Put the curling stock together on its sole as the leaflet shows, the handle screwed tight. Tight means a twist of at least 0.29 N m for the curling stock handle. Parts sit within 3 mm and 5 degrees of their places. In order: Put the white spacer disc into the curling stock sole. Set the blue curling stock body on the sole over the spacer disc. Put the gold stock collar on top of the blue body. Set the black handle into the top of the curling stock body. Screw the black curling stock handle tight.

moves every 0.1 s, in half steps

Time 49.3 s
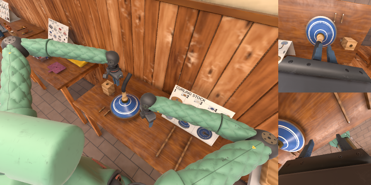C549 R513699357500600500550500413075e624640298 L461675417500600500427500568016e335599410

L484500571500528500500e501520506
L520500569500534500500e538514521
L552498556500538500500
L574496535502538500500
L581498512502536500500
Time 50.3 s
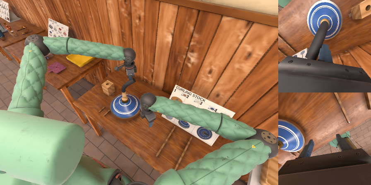C549 R513699357500600500550500413075e624640299 L485675425499600500481500598000e361600418

L485498404500512500500e496500500
L451496416e469500492
L427498437e441508487
L409498465e420514481
L402498495498500500500e408520475
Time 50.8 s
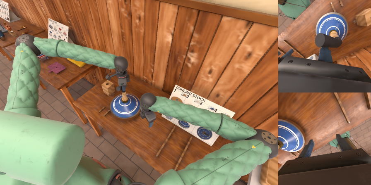C549 R513699357500600500550500413075e624640299 L472675404500600501490499599000e348599414

L408498529e414522474
L423500557e432524478
L451500579e461524489
L482500588e496518504
L516500590e530510518
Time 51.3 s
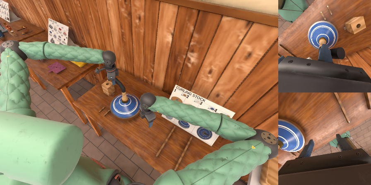C549 R513699357500600500550500413075e624640298 L456676421500600499490501599000e332604410

R500498498 L545498582e559506529
L570498557e581500534
L587496532e597498535
L593496497e599502534
L591496466e592498527
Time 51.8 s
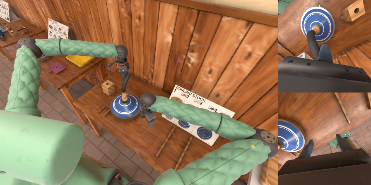C549 R513699358500600500550500413075e624640299 L475676434499600499490501599000e351603416

L572498438e575492517
L550498417
L515496409
L485496406e496498500
L451498418e465498492
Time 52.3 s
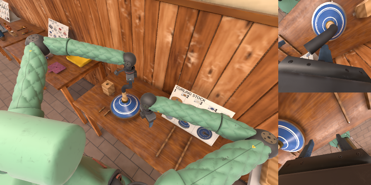C549 R513699357500600500550500413075e624640299 L485676412500600500490500599000e360599417

L427498435e443502485
L409498465
L404498495
L408500529e414526476
L423500557e430522478
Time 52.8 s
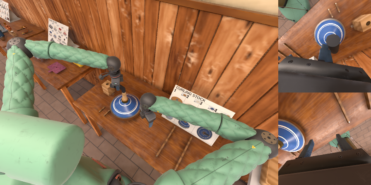C549 R513699357500600500550500413075e624640298 L462676407500600500490500599000e338602411

L451500577e461518487
L481500590e494520503
L516498588e530512518
L545498582e557502527
L572498559e583498534
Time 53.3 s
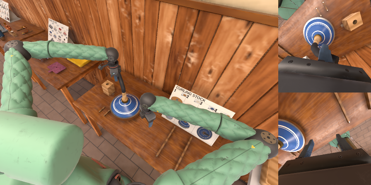C549 R513699357500600500550500413075e624640299 L461677430500600499490501599000e337604412

L587496534
L578496507
L557496491
L529496489
hold
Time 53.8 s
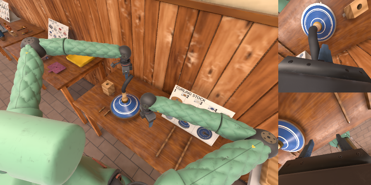C549 R513699357500600500550500413075e624640299 L478676433499600500489500599000e354603417

hold
hold
L518498486
L538498468e545496511
L543498443e547492510
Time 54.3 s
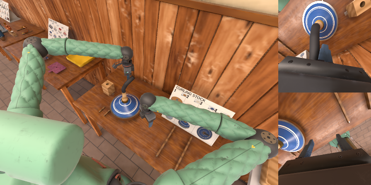C549 R513699357500600500550500413075e624640299 L482677430500600500490500599000e358602418

L538498420e543492507
L513498409
L482496409
L451496420
L429498439e443504487
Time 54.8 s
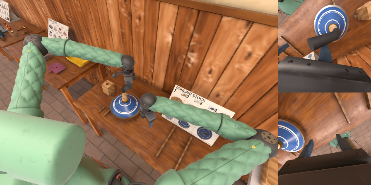C549 R513699357500600500550500413075e624640299 L482677408500600500490500599000e357600417

L415498466e426506481
L408498491e414518478
L413500524e416522476
L423500551e430522478
L445500570e455522487
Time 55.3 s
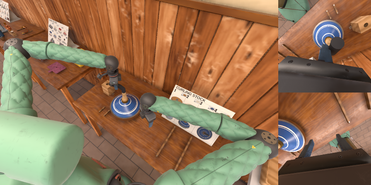C549 R513699357500600500550500413075e624640298 L460677410500600500490500599000e335602410

L470498585e482520498
L504498587e519512512
L533498582e548506524
L561498566e575504533
L579498544e589500535
